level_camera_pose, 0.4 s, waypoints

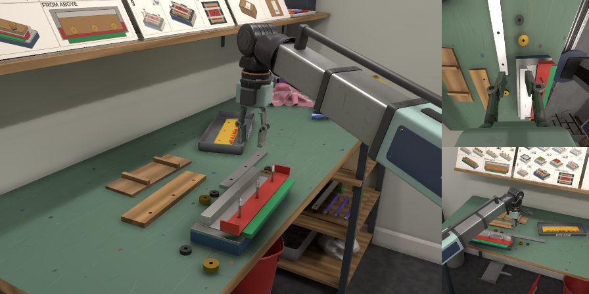R 84 350 969, 0 100 -1, 90 0 -44, 37. Base. Camera 469, 1 36 93, 100 -3 0
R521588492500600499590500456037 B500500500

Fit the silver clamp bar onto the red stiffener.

R520600512500600500590500456036
